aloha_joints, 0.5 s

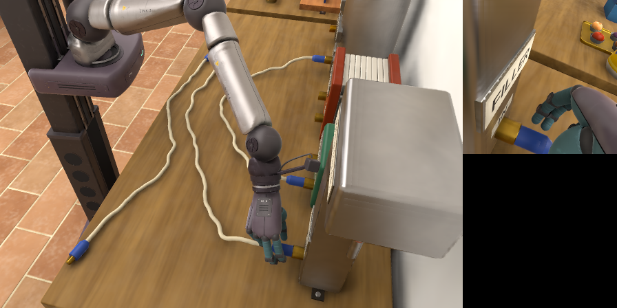R joints 14 77 -47 60 25 26 69, 609 -474 66, 31 -6 -95, -18 -98 0, 40, tips 14 20 124, 24 75 125, 7 75 125, -10 42 58, -22 41 52. Torso joints 864. Base. Camera 544 -916 803, -7 70 -71, 99 10 0
[0.236, 1.337, -0.822, 1.053, 0.440, 0.453, 1.203, 0.41, 0.014, 0.020, 0.124, 0.024, 0.075, 0.125, 0.007, 0.075, 0.125, -0.010, 0.042, 0.058, -0.022, 0.041, 0.052, 0.864, 0.000, 0.000, 0.000]

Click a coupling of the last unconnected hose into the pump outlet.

[0.126, 1.262, -0.994, 1.208, 0.430, 0.626, 1.418, 0.45, 0.014, 0.018, 0.124, 0.024, 0.076, 0.125, 0.007, 0.077, 0.125, -0.010, 0.040, 0.065, -0.022, 0.039, 0.059, 0.864, 0.000, 0.000, 0.000]
